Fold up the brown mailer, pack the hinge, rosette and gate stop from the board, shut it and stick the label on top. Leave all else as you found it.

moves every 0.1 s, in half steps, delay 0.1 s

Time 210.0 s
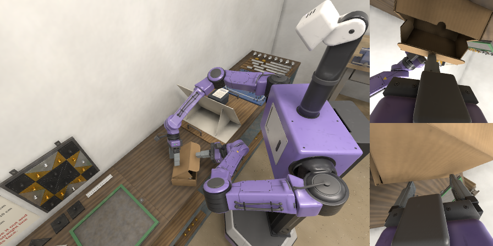C546 R464725392496584447536451420089e529644465 L495712391405529512490510401000e514661318

L481528500506496542500
R500506500 L482526498503496534500
R498506501 L482522495502498525500
L487516494501498516500
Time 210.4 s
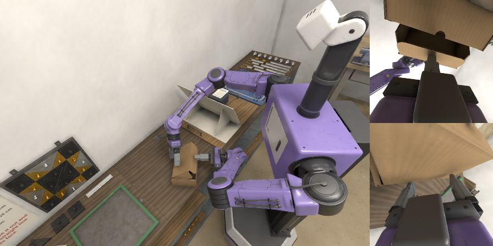C546 R464726393495584447536451420089e529644465 L492717391401507511490511401000e517668322

R500504500
hold
L496502498
L496502498499500498500
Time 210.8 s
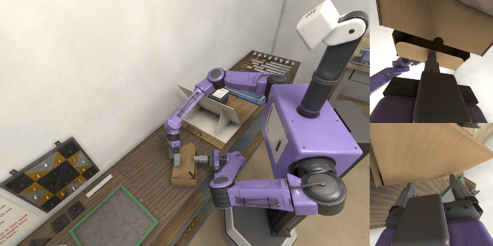C546 R464726393495584447536452420089e529644465 L491718391401501510490511401000e518669323

hold
hold
hold
R499506498 L493504497500500500500
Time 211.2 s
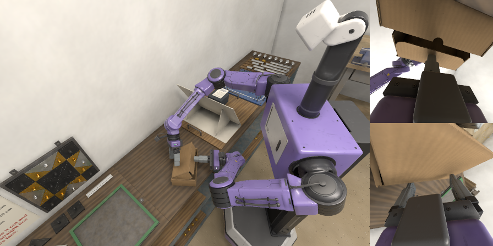C546 R464726393495584447536452420089e529644465 L491718391401501511490511401000e518669323

R499510498 L492508496499498503500
R499514498 L492514496
R499516498 L494518494
R500516500 L499522496500500500500
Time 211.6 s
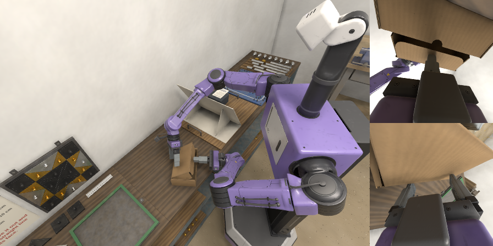C546 R464728393495584447536452420089e529645465 L491720390401500510490510401000e519670323

R502514499 L502524496
R502514499 L504526495
R502514499 L505526497
R502512499 L503522498
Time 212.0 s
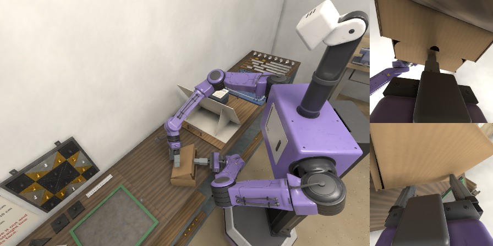C546 R464730393495584447536452420089e529646464 L492724390401500510490510401000e520672324

R502512499 L503518498e509514499
hold
hold
L499502498
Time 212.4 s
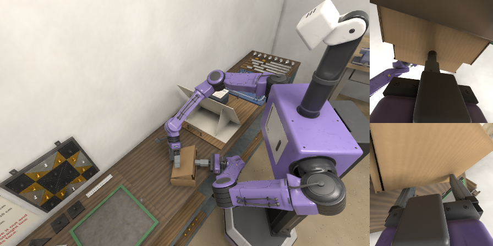C546 R464731393495584447536452420090e529647464 L492726390401500510490510401000e521674324

hold
hold
R500508500
R499512498
R499514498
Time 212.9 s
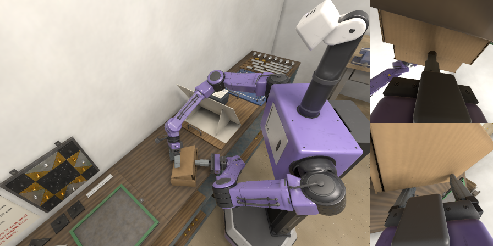C546 R464731393495584446536451421090e529647464 L492726390401500510490510401000e521674324

R499518498 L499500498
L501500497
R500520500 L506498494
R500520500 L519494485500502493500
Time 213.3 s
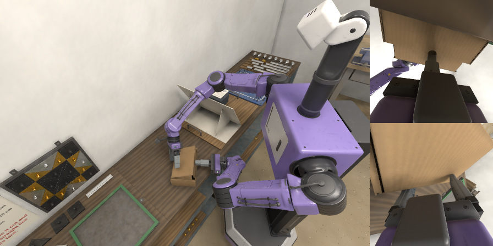C546 R464732392496584445536450421090e529648463 L493726389401500510490510401000e521674323

R500520500 L536486474499502484500
R500518500 L554474458497504471500
R500518500 L559464444495504460500
R500520500 L548448435494504454500
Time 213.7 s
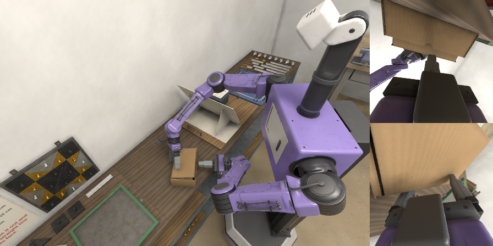C546 R464733392496584446536451421090e529649463 L500723384402513512489510401000e518672316

R500522500 L535440434495504453500e465436410
R500520500 L518450450497502466500e474446431
Le487470458
hold
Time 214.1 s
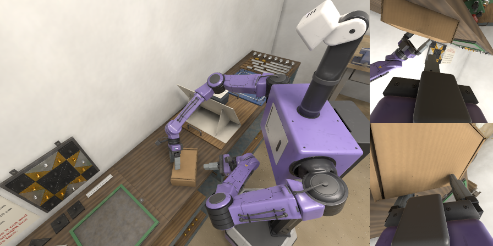C546 R464735392496584446536451421090e529650462 L505715375407533513489511401000e513663304

hold
L500500500500500500500
hold
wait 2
R493486500 L486490490510490479510
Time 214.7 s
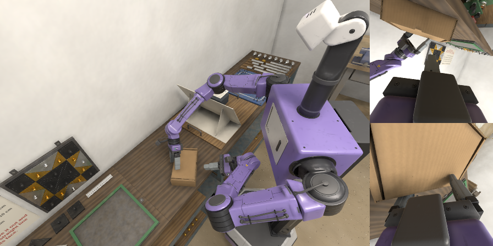C546 R464735392496584446536450421090e529650462 L505715375407534513490510401000e513663303

R484460501503502501500 L474478479521478455520
R478426503502504499500 L467466471530470437500e490438426
R476402504502512496495 L468464469536466431508e498442413
R482402505499540484500 L469464468536464431500e506450407
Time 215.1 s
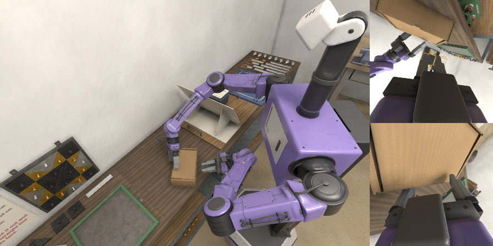C546 R462729393495584446535451420089e528645463 L501712372416553508504521402028e512655294

R488412508499572469491e508426519 L464470464535460434500e514460412
R492430510497598459500 L457478456533452440500e517470427
R496440512496610454495 L449490447527442446503e515476440
R498446511496614454500 L444498441523434451500e514484452
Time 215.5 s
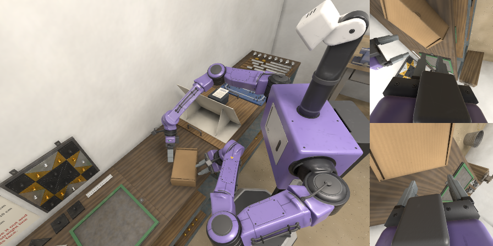C546 R460715394489585449495448415074e529633465 L495707366438579504536532412031e514650282

R499448513496614454494 L441502436521430452500e514486460
R500450512495614453500 L441504436521430452500e515492461
R502450513494614454495 L441504436521430452504
R499448513487616458500 L441504436520430454500
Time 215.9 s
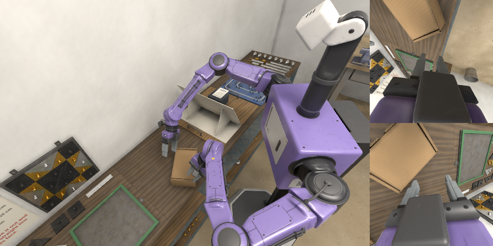C546 R459707396481588457435456439063e530617462 L486708356462592495573527437035e516648275

R499448513483618463495 L442504437520430454500
R499448513479618468500 L442504440521430455500e508496483
R499448513480618470494 L445502445520434458500e507504488
R499448513479618471500 L459500460515452469500e502504496
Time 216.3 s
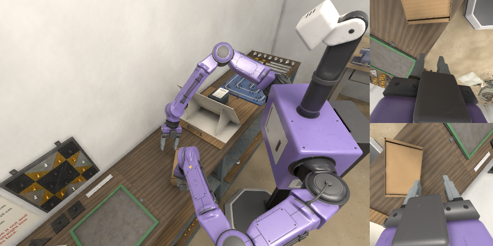C546 R459699398473589463405469496052e534602455 L476709346489599496596510472035e518647272

R500446514479618471495 L477500477510472482500
R500448514477618472500
R501446516474618474495
R500446514470616479500
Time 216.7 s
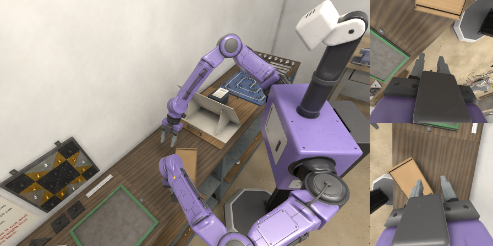C546 R459691400466590473419487558042e539589442 L472709342500600501599500489035e518647272

R499446513466616484494
R499448513463616488500
R500448514463618491495
R500448519461618492500
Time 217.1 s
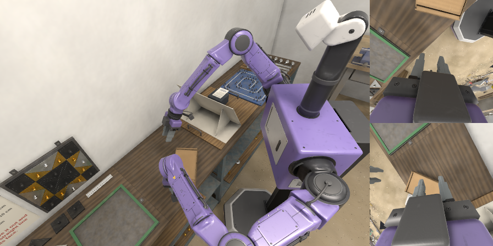C546 R459682402459589480470507595031e546581430 L472709342500600500599500489035e518647272

R503448527461616495497
R502448537457612500500
R504450546452606510500
R501450557445598526500
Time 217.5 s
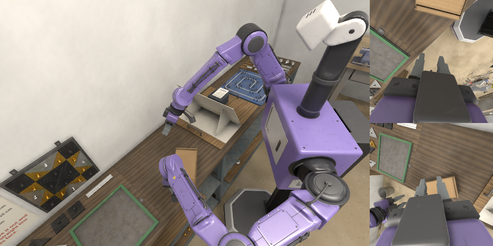C546 R459674406451587490532529590028e554576419 L472709342500600500599500489035e518647272

R502448568440590544500
R504448583439586557500
R508448595438584562500
R509450609439584564500
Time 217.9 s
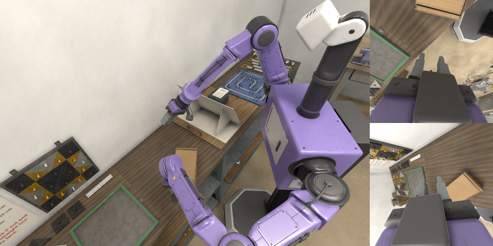C546 R460666417429570494558564551028e562571430 L472709342500600501599500489035e518647272

R508452619441584563500e515510624
R510458628451572553500e513516604
R509464638464558543500e516518590
R508472650478538529500e528520590
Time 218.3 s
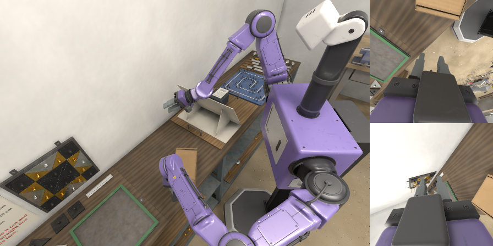C546 R461658435411544512545589503028e565573449 L472709342500600500599500489035e518647272

R505480661490524518500
R511488670498514511500
R520492673502512506500
R535496671502510503500e551506541
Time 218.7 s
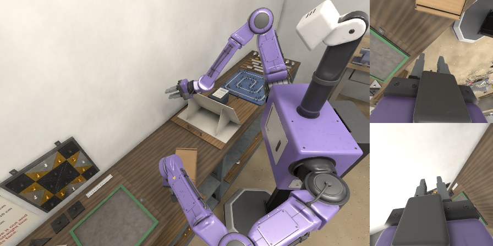C546 R462655461409535522534594491028e572577464 L472709342500600500599500489035e518647272

R551498665501510502500e528480477
R570498658500512500500e507462431
R584496650500512500500e498462425
R600498642502512499500e497472437
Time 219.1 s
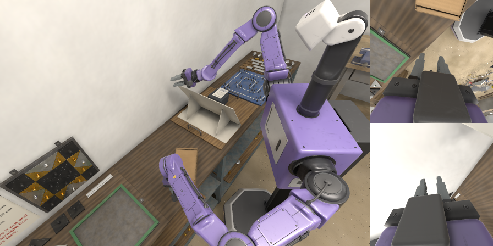C546 R471655487410534527532594490028e576574460 L472709342500600500599500489035e518647272

R613498636500512500500e498480456
R625502629500514500500e499486469
R632504621500514500500e490492473
R639508610500514500500e469498475
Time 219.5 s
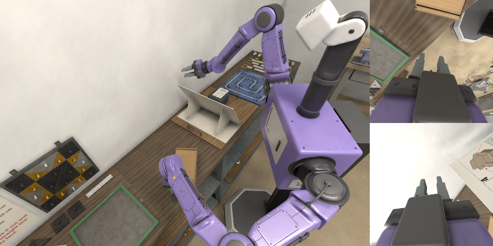C546 R488655509412534533532594488028e576571454 L472709342500600500599500489035e518647272

R644512599502514499500e446508476
R647518585502512499500e429518487
R651528573500512500500e418532503
R654536557500510500500e414546525
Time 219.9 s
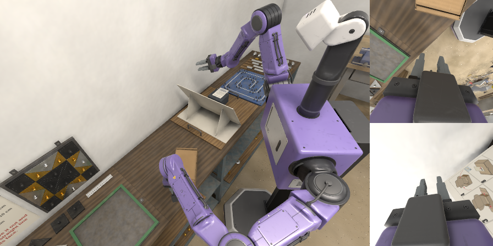C546 R511657524414534539531594486028e568573452 L472709342500600500599500489035e518647272

R658544545500510500500e437550551
R663550534502508499500e480546575
R663558527502508499500e506550594
R663564522500508500500e533550605
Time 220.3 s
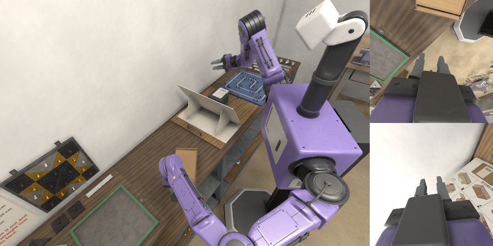C546 R536664531416534543531594484028e562580462 L472709342500600500599500489035e518647272

R654572519500508500500e549556607
R635582517500508500500e547570608
R617596514e552580605
R591610512502506499500
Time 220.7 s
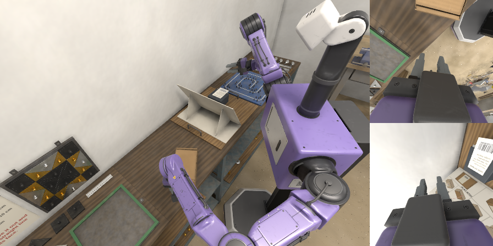C546 R560676534418534546530594483028e569590479 L472709342500600500599500489035e518647272

R569624507
R547638505500504500500e554608582
R532648501500504500500e550618573
R520646501
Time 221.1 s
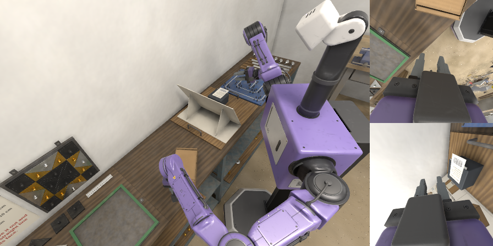C546 R571695536419534548529594483028e578607493 L472709342500600500599500489035e518647272

R514634500
R507616500
R506596498
R503564498
